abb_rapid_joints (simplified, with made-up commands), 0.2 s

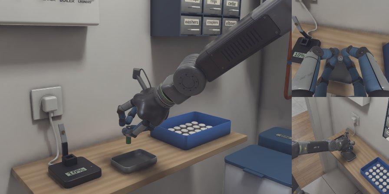R joints 102 -17 81 130 -3 3 159, 506 -196 985, 64 -45 -62, -77 -33 -55, 15, tips 0 -15 145, 13 0 144, 2 17 145, -17 -2 145. Camera 396 546 1229, 8 -97 -22, -100 -8 0
MoveAbsJ [102.0,-16.8,81.4,130.4,-2.9,2.8,159.5], v10, fine, tool0;
g_MoveTo 15.2;
Set_thumb [0.0,-14.5,144.7];
Set_index [13.1,0.0,144.0];
Set_middle [2.0,16.7,145.5];
Set_ring [-16.7,-1.9,145.5];

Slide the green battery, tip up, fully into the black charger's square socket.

MoveAbsJ [111.6,-28.4,92.8,121.2,17.5,10.5,152.2], v300, fine, tool0;
g_MoveTo 11.4;
Set_thumb [0.0,-14.8,144.4];
Set_index [13.4,0.0,143.3];
Set_middle [0.0,13.1,143.3];
Set_ring [-13.0,0.0,143.3];
